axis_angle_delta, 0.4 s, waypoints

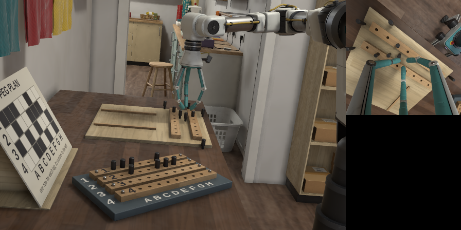R 438 -452 75, 0 1 -100, -15 99 1, 20, tips 0 -17 199, 14 8 200, -14 8 200. Base. Camera 471 1026 453, 1 -96 -27, -100 -3 9

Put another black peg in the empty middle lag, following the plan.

position: -0.1 -1.8 -3.4; rotation: -0.15 -0.04 -0.99 1.4; gripper: 2.1; thumb: 0.0 0.0 0.0; index: 0.0 0.0 0.0; middle: 0.1 0.0 0.0
base: 0.0 -0.1 0.0
